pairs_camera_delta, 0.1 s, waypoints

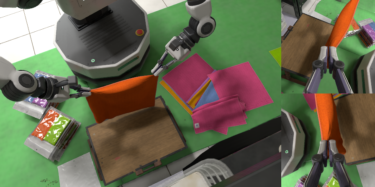R -194 -5 713, 58 7 81, 20 96 -22, 2. L 59 -82 741, -65 66 37, -65 -74 18, 2. Camera 1166, -4 -40 -92

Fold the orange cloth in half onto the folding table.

R: position x=+0 y=+0 z=+0 rotation rx=+0.0 ry=+0.1 rz=+0.0 grip=-2 | L: position x=+0 y=+0 z=+0 rotation rx=+0.0 ry=+0.0 rz=-0.1 grip=-2
